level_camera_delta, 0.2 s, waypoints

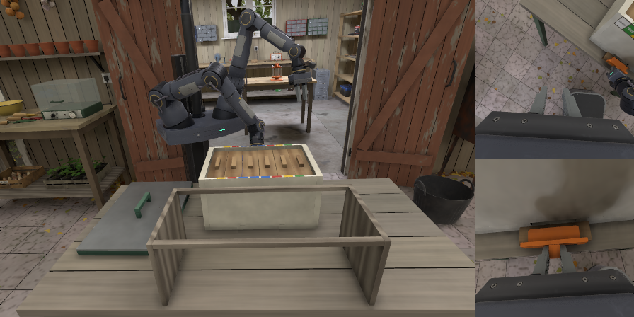R 65 591 1080, -2 83 -56, -100 0 4, 19. L 309 299 1298, 12 97 -23, -88 0 -47, 28. Base. Camera 639, -2 43 90, 100 5 0

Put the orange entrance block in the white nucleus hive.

R499504496500500500482 L500500500500500500500 B500500500
